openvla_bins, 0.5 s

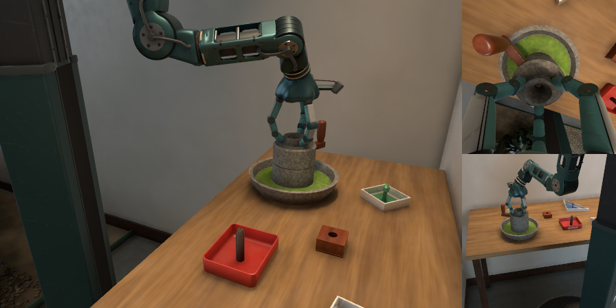R 155 -41 806, 2 93 37, -54 31 -78, 48, tips 0 -33 152, 28 16 152, -27 16 152. Base. Camera 399, -1 -93 -37

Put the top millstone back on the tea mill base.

128 131 130 128 128 128 85 128 100 142 162 145 150 93 145 150 128 128 128
